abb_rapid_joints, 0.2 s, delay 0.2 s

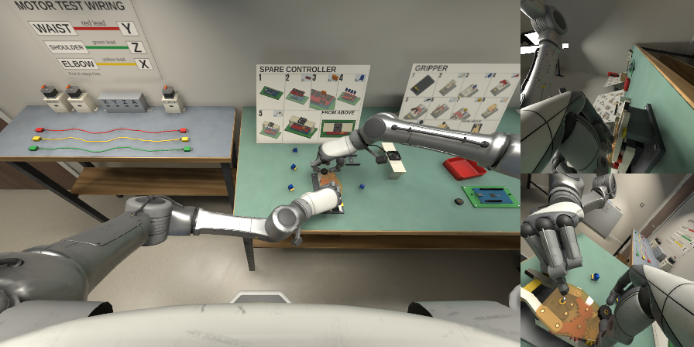R joints 51 63 -69 104 103 -45 -52, 566 -227 916, 1 4 -100, 5 100 4, 14, tips 16 29 122, 18 72 123, 7 47 72, -11 45 63. L joints 40 14 -89 89 -52 -38 59, 482 -223 916, 74 -32 -59, 0 88 -47, 0, tips 23 -48 87, 18 -54 135, 7 -47 80, -11 -43 71. Torso joints 844. Base. Head 0 55. Camera 126 -1 1531, 57 0 -82, 0 -100 0
T_ROB_R: MoveAbsJ [50.6,63.0,-68.9,104.0,103.4,-44.8,-51.8], vmax, fine, tool0;
T_ROB_R: g_MoveTo 14.0;
T_ROB_R: Set_thumb [16.2,29.4,121.8];
T_ROB_R: Set_index [18.2,71.8,122.8];
T_ROB_R: Set_middle [7.0,47.4,72.1];
T_ROB_R: Set_ring [-10.7,44.7,63.3];
T_ROB_L: MoveAbsJ [39.9,13.9,-89.4,89.4,-51.9,-37.7,58.7], vmax, fine, tool0;
T_ROB_L: g_MoveTo 0.0;
T_ROB_L: Set_thumb [22.5,-47.8,86.9];
T_ROB_L: Set_index [18.1,-54.3,135.2];
T_ROB_L: Set_middle [6.6,-47.2,80.2];
T_ROB_L: Set_ring [-11.1,-43.3,71.4];
Set_torso [843.6];
Set_base [0.0,0.0,0.0];
Set_head [0.0,55.0];

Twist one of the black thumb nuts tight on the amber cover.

T_ROB_R: MoveAbsJ [51.5,60.3,-66.7,99.0,109.9,-53.9,-64.5], vmax, fine, tool0;
T_ROB_R: g_MoveTo 15.5;
T_ROB_R: Set_thumb [16.6,28.8,121.8];
T_ROB_R: Set_index [18.2,71.9,122.7];
T_ROB_R: Set_middle [7.0,47.3,78.5];
T_ROB_R: Set_ring [-10.7,43.5,69.7];
T_ROB_L: MoveAbsJ [39.8,13.7,-89.4,88.5,-52.0,-37.2,59.1], vmax, fine, tool0;
T_ROB_L: Set_thumb [22.5,-47.3,87.3];
T_ROB_L: Set_index [17.2,-58.9,136.1];
T_ROB_L: Set_middle [6.6,-47.2,80.1];
T_ROB_L: Set_ring [-11.1,-43.3,71.3];
Set_base [0.1,0.0,0.0];
Set_head [0.2,55.0];
